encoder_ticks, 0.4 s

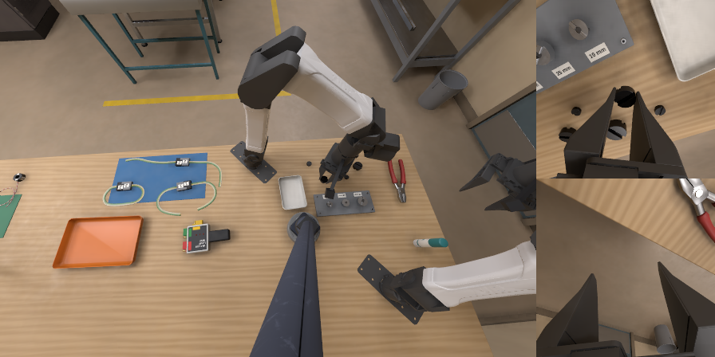R joints 0 26 73 82 88 1, 398 -295 118, -3 3 -100, 3 100 3, 75. L joints 58 5 114 62 91 69, 166 56 56, -1 3 -100, -20 98 3, 24. Camera -120 39 619, 26 25 -93, 70 -71 0
2047,2348,2878,2984,3053,2065,75,2706,2106,3349,2758,3078,2836,24

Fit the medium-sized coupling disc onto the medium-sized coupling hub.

2047,2348,2878,2984,3053,2065,75,2741,2151,3260,2797,3081,2689,14
